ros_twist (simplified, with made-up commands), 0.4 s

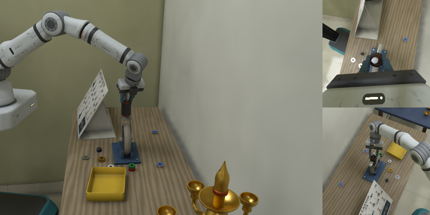R 674 -5 270, -25 42 -87, 85 52 1, 33. Camera 893 -1371 767, -4 93 -36, 100 7 6

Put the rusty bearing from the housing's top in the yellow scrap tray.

twist: {linear: {x: -0.001, y: -0.001, z: 0.003}, angular: {x: 0.00, y: 0.00, z: 0.02}}
gripper: {position: 0.001}
